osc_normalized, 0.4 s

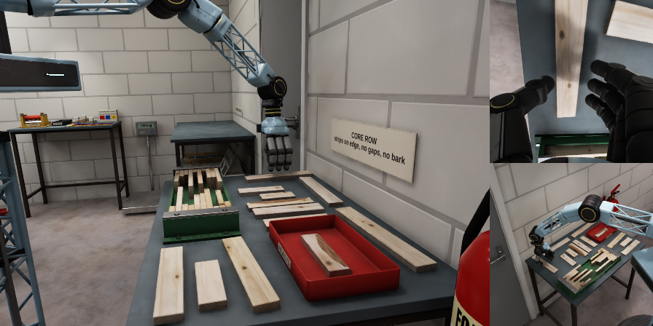R 638 637 59, 5 -10 -99, 50 -86 11, 51, tips 0 -38 176, 30 36 178, 0 36 178, -30 36 178. Camera 855 -524 336, -27 94 -22, 96 27 -3

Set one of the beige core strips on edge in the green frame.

[-0.006, 0.000, -0.092, 0.000, 0.000, 0.000, 0.33, 0.000, 0.000, 0.000, 0.000, 0.000, 0.000, 0.000, 0.000, 0.000, 0.000, 0.000, 0.000]
